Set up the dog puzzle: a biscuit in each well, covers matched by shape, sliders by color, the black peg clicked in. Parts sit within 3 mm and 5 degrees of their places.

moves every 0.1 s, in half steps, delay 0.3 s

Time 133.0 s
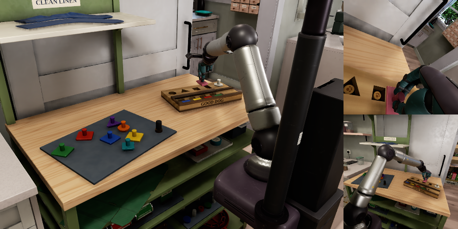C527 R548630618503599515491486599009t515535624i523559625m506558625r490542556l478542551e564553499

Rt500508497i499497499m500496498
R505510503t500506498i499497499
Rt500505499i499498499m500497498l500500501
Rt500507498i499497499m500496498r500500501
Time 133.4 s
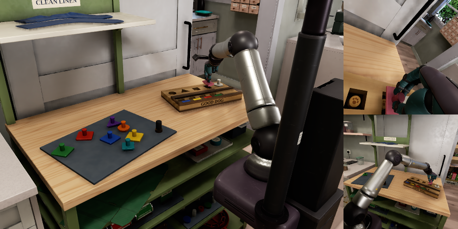C527 R556635628504599515493485599009t515534624i524558625m506558626r490542556l478541551e568560509

Rt501510497i499496499
Rm500495498r500501500
Rl500500499
Rr499501499
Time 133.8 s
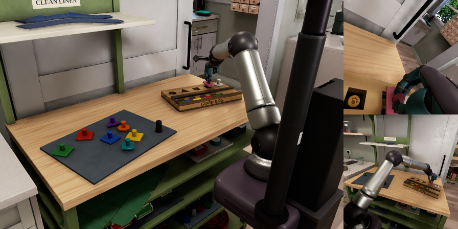C527 R557636628504599516493485599010t515534624i523558625m507558625r490542557l478541552e568561509

R499498496
R497498497t500508498
hold
Rm499496498
Rt501507498i500497499
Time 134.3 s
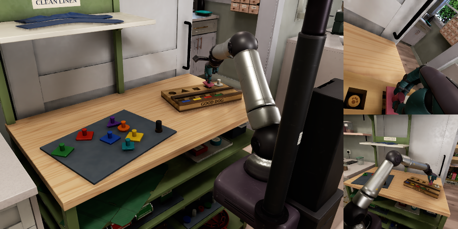C527 R557636628504599516493485599009t515534624i523558625m507558625r489543556l478542551e568561509

hold
Rm500497499
R501498498501500502500t500507498r500499500
R499502498501504502500l501500501
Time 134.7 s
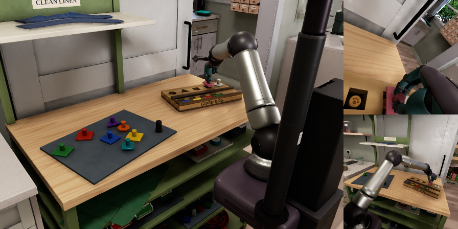C527 R556636628504599516493485599009t515534624i523558625m506558625r489543556l478542551e568561509

R500506500499508504500
R500510500
R500512500t500506499r500500501
R501508496
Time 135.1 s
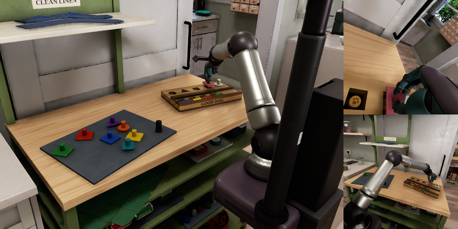C527 R556636628504599516494484599009t515534624i524558625m506558625r490543557l478541551e568561509

R500506492t501505499i499498499
R500504492496500501500m500497499l501500501
R501506498491500505500t501503499i500499499m500498499r500499501l501499501
R503510503483500507500i500499500r500499502l500499502
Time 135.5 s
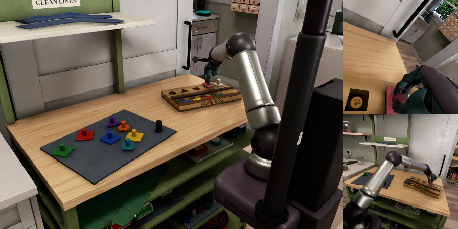C527 R556638628503599515497485599010t514534625i524558625m506558625r490543557l478541552e566562510

R505512509479500508500t500503499r500499502l500499502
R502510508481500508500t500506498i499497499m500497499
R504504505l501500500
Rr500501499l501501499
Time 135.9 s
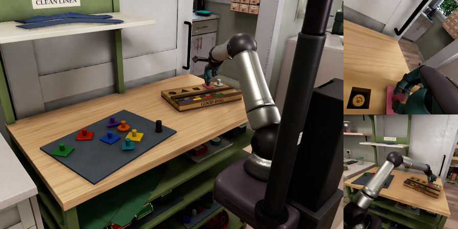C527 R556639628501599511497489599010t515533625i524559625m506558625r490542559l478541553e568562511

Rt500509498i499496499m500496499r500501498l500501498
R499500498t500511497i499495499m500495498r500501497
Rl500501498
Rt500508498i500496499m500496499
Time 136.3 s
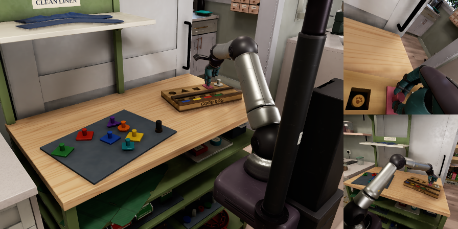C527 R556640629498600503497497600010t515534624i523559625m506558625r490542559l479541554e570566514

Rt500503499i500499499m500499499r500500501l501500500
R499498498t500499500i500501500m500501500l500499501
Rt500497500i499503500m500503500
R499496498t500495500i500505500m500505500
R501480498t500491500i500510500m500511500r500498503l500500502
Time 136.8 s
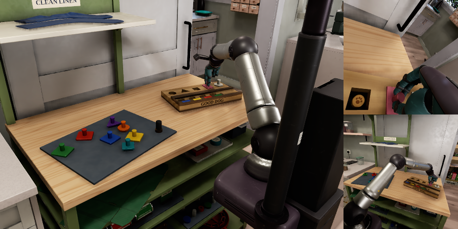C527 R556640629498600503497497600009t515534624i524558625m507558625r490543557l478542552e570566515

R498462494t500494500i500507500m500509500r500499504
R485452469i500504500m500505500r500500504l501498503
R463456438r500501503l501498503
R443468404499498498500r500500502l501499503
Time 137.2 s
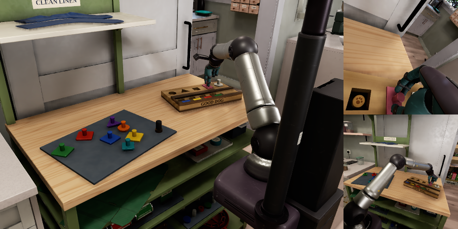C527 R556639629498600503497497600025t515526624i523566625m507567625r490541560l478541554e570566515

R428480381r500500502l501499502
R423496366498496499500m499495499l500500502
R420504361498496499500m499494499r500499501l500500502
R420498361500496500500m500499500r500499501
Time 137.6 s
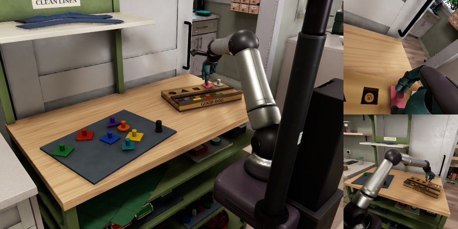C527 R550632620498600504497496600032t515525624i523568625m507574626r490542564l479539557e568559508

R418498361500496500500
R418498361500494500500r500499501
R418498363
R420498363500494500500
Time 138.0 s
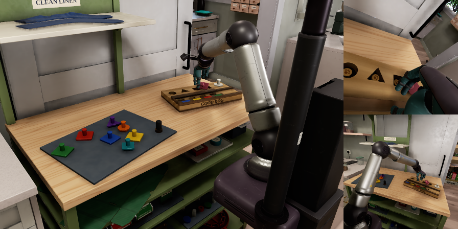C527 R537633599499600504495496600029t515525624i523568625m506568625r490541565l478539559e562549492

R420500363
R420500363498496501500
R418500363498496499500
R418500363499494498500
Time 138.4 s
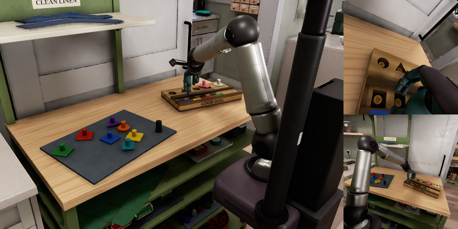C527 R524632578499600504492496600029t515525624i523568625m506569625r490540566l478539559e558543476

R420500363
R421500365500494500500
R421498365
R419498365498496501500
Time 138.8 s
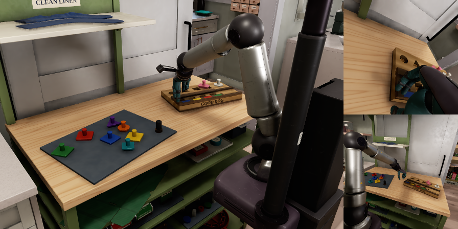C527 R513633559499600504490496599029t515525624i523568625m506569625r490540566l478539559e557539462

R419498365500496500500
R420500363500494500500
R420500363
R420498363500494500500
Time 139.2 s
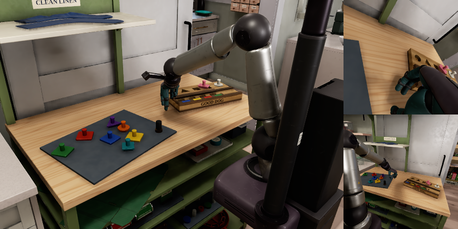C527 R498632536499600504487496599029t515525624i523568625m506569625r490540566l478539559e559538452

R421498365
R421498365499496498500
R421500365498496499500
R425504372498496501500
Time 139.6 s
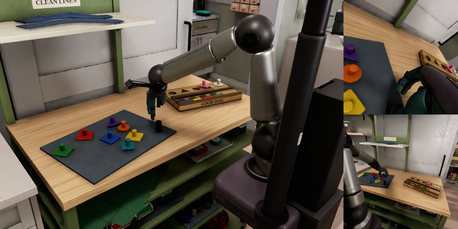C527 R487633517499600504485496599029t515525624i523568625m506569625r490540566l478539559e559538446

R433508384e466514475
R449518411e467514480
R466524439
R482522466
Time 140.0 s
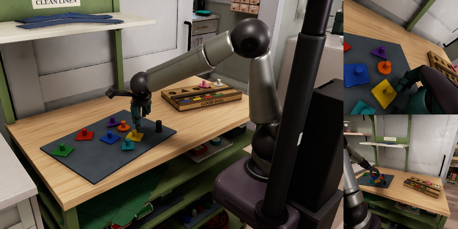C527 R473633494499600504483496598029t515525624i523568625m506569625r490540566l478539559e555539441

hold
hold
hold
hold
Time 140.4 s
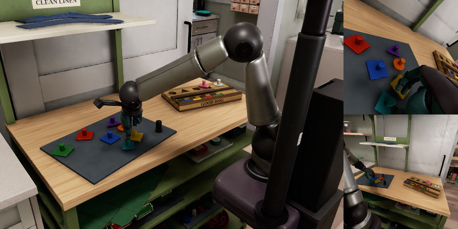C527 R467636484499600504482496598029t515525624i523568625m506569625r490540566l478539559e551541438

hold
hold
R505498503
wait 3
R504498501
hold
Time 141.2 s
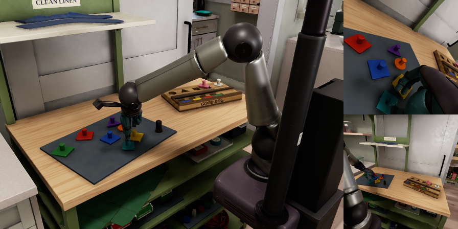C527 R467637484499600503482496598029t515525624i523568625m506569625r490540566l478539559e550542438

hold
R502512501
R502526499
R502536499
R504536499
R504530501500498500500
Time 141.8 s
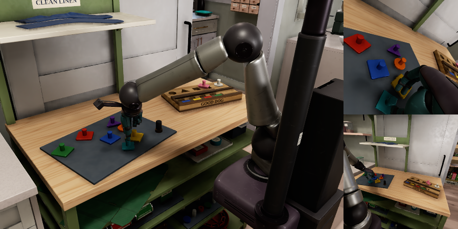C527 R467637484499600503482496598029t515525624i523568625m506569625r490540566l478539559e550542438

R504522501t500506500i500495500m500494500
R502514501t501504499i500499500m500498500
R502508499500500500500t502518495i499492498m499492497r500501498l500501498
R502504499t500504500i500496500m500495500r500501500l501500500
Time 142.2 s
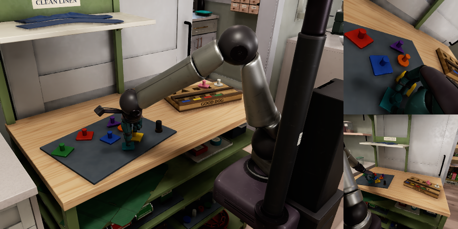C527 R467643484499600503482496598029t515525624i523568625m506569625r490540566l478539559e547543437

Rm500497501r500500501
Rt499492502i501504501m500498502
Rt501510497i499495499m500495498r500500499
Rt503528489i498486495m499487493r500500497l500500498
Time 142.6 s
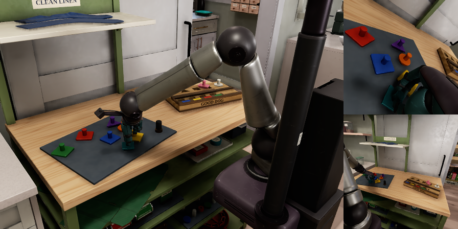C527 R467645484499600503482496598012t515535623i523563625m506561624r490541565l479539559e546544437

Rt500502501i500496500m500500501r499500500l500501500
Rt501505498i499495498m500497499r499500500
Rt503520491i498487495m500491496r500501498l500501498
R502496501t503525488m500489494r501500497
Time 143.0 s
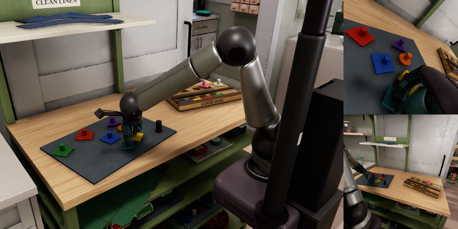C527 R467645484499600503482497598007t515537623i523562625m506557623r490540565l479539559e546544437

R502482501t503521491m500492496r500500497
R505462503t502520492i498486496m499491497r500500497l501501498
R510434514501498502500t502519493i498487496m499492497l501501498
R520414532501496502500t502517493m500494497r500500497l500501498
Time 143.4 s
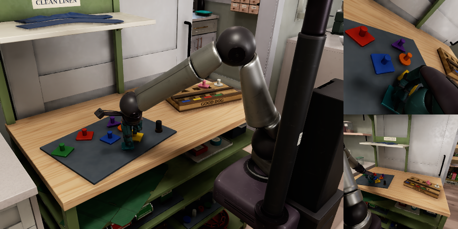C527 R467645484499600503482497598006t515538623i524562625m506555623r490541563l479540557e546544437

R537414564501494502500t502511496i497489496m500501500l500500498
R552428593501492502500t501507498i497491497m500503502r500501497l500500498
R565454614503492503500t501504499i497492498m500504503l500501498
R572476627503492503500t501502499i498493498m501504502r500501498l500501498
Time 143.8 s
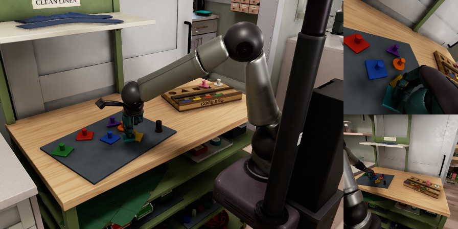C527 R468635486499600504480496598002t515540622i525563626m506551622r490541560l479541554e551541439

R576490632503492503500t501501500m501505502r500501498
R577496634503490503500t500500499i499493498m501506502
R577498634501490504500t499500500i499494498r500501500
R577498634501490504500t500502500i498493498
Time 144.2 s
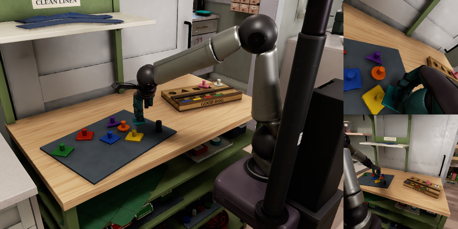C527 R476628501497600504477495597004t516539623i524564626m506552623r490542557l478542552e561537444

R577498634503490503500t500505499i497489497m500504502
R577498634503490503500t501508498i497487496m500503502
R577498636504490505500t501506498i498490497
R577498636504490505500t501504498i499491497m501505502r499501499
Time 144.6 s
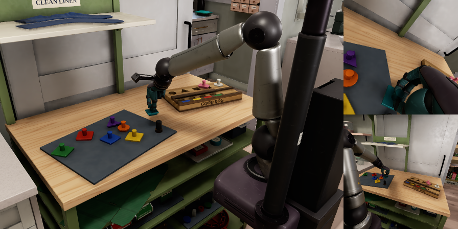C527 R489628525495600504471494596005t515538623i524564626m506553623r490543556l478542551e565536449

R577498636504492505500t501502499i499492497m501506502
R577498636503492503500t500501500i498493498
R577496636503490503500t500502499i498491497
R579498635503490503500t501506498i497488496m500504502
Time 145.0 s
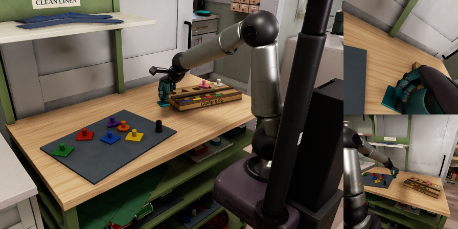C527 R500628546493600505466493594005t515539623i525564626m506552623r490543556l478542551e565536456

R579498635503490503500t501502499i498491497m500505502
R579498635503490503500t501502499i498490497
R579498635503490503500t501503499
R579498635504490505500t501505499i498489497
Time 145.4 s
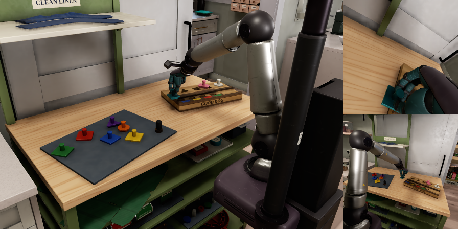C527 R511628567491599506462491592005t515539623i524564626m506552623r490543556l478542551e566538468

R579498635504490505500t501506498i498488496
R577498634504490505500
R577500634503492503500t501506498i497488496m501504502
R575506630503492503500t502507498
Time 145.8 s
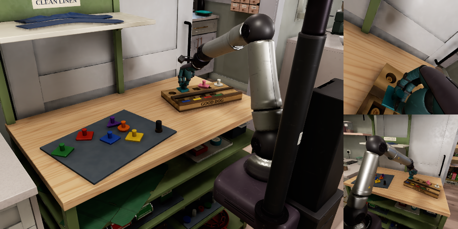C527 R522628585490599506457490590005t515538623i524563626m506553623r490543556l478542551e572542484

R568518620503494503500t502508497i497487496m501503502
R559530602i498489496
R542540571m500504502
R524542541501498502500t501507498i498489496m500505502
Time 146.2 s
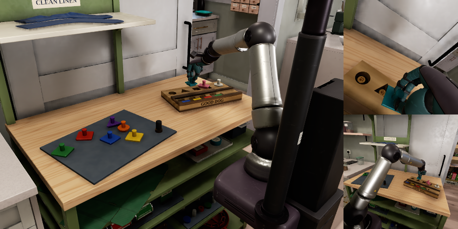C527 R535628609487599507453488587004t515539623i524563625m506553623r490543556l478542551e579551500

R511532516t501506498i497490497
Ri497488496m501504502
Rt502507498
hold
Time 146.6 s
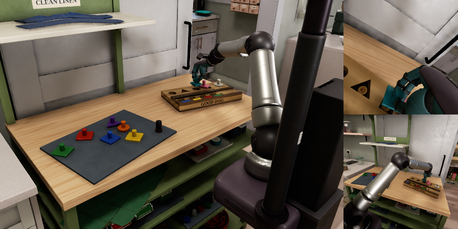C527 R541633620486599507452487587004t515539622i525563625m506553623r490543556l478542551e583560512

Ri498489496
hold
Rt501506498i498489497
hold
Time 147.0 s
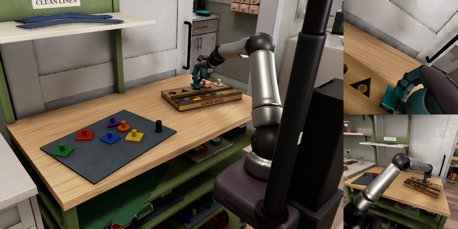C527 R541636621486599507451487586005t516539623i524563625m506553623r490543556l478542551e584562513

hold
R499498496i498490497
Rt501505499
Rt501504499i498491497
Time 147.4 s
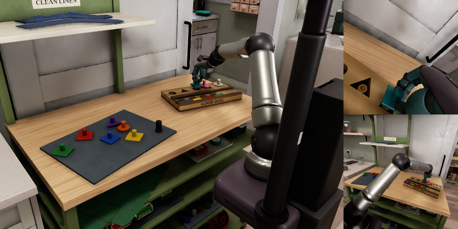C527 R541636621486599507451487586005t516539623i524564626m506553624r490543556l478542551e584562513

Rm500505502
Rt501503499i498492498
Rt501502499i498493498
hold
R501500498501506504500i498491497m500502501
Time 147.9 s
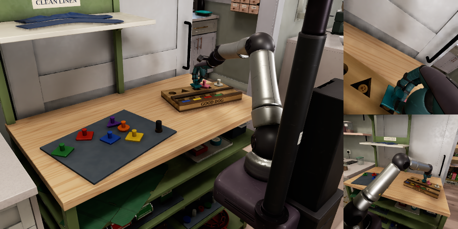C527 R541636621486599507451487586005t516538623i524564626m506553624r490543556l478542551e584562513

R507506494501514510500t501506498i498490496m500501500
R508512493500518513500t501509497m500498499
R508514493501514510500t502512496i499491497m500497499
R505512496t502515495i499489497m500496499
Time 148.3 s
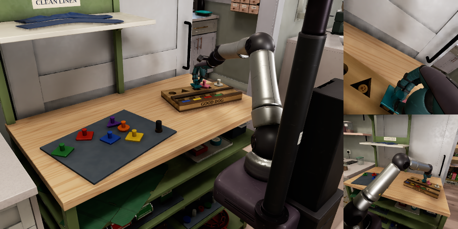C527 R541636621486599507451487586008t516537623i523563625m506556625r490543556l478542551e584562513

R507510496t502516494m500496498
R507508496499502498500t502516494i498488496m500495498
R503506497498500492500t502514495
R498506499496500487500t502512496i498489496m500497499
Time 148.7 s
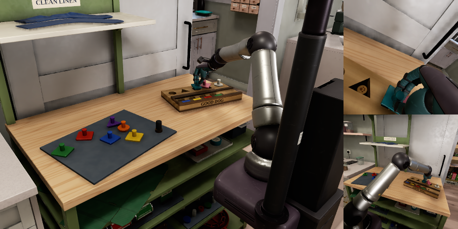C527 R542638620481598509459484590007t515536623i523561625m506556624r490543556l478542551e585561512

R490510501492500479500t502511497i498490497
R490510501492500479500t502510497i498491497m500498499
Rt502509497
R498502499t502507498i499492498m500499500
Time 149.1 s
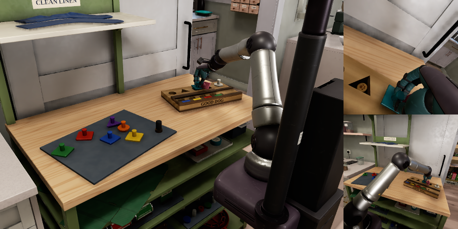C527 R542639620482598509460485590006t515537623i524561625m506555625r490543556l478542551e584561512

Rt502506498
Ri499492498
Rt501505499i499493498
Rt501504499i499494498
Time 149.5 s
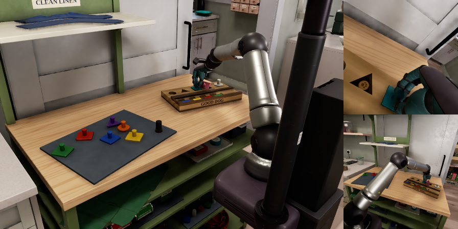C527 R541640620492600505458492591007t515537623i524562625m506556625r490543556l478542551e578562513

Rt501502500i499497499m500499500
Rt500501500i499500500m500501500
R501498498t500498500i500502500m500502500
Rt500496500i500504500m500504500
R499488498t500490500i500508500m500513500r500499502l500499501
R499472498m500513500r500498506l500500503
R488458487i500502500m500508500r500499504l500499504
R467452466m500501500r501497504
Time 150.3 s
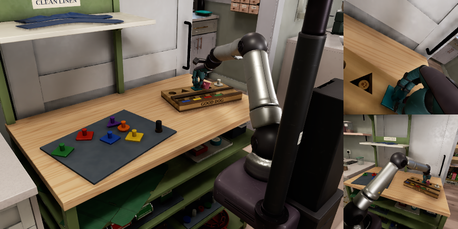C527 R541641620492600504458493591014t515533624i524566626m506560625r490543556l478542551e578562513

R441460440t500498501r500498504l501497504
R418472420501500498500r500499505l501498503
R404484405t500499500l501499503
R397492397499500496500
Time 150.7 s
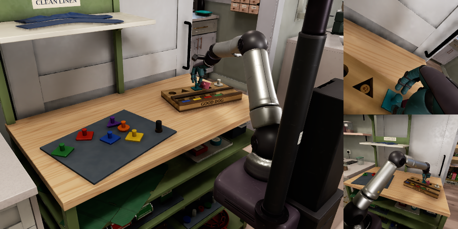C527 R539635618492600505458492591029t515526624i524569626m506570625r490540562l478541555e577560510

R396496395l500500501
R396498395l500500501
R396498395499500498500
R394498395
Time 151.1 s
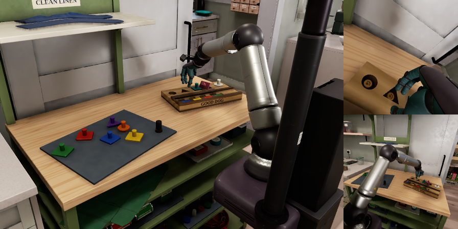C527 R524633604493600505458493591030t515525624i524569626m506569625r490540566l479539559e570553501

R394498393499498498500
R394498395499498498500
R394498395
R394500395499500496500
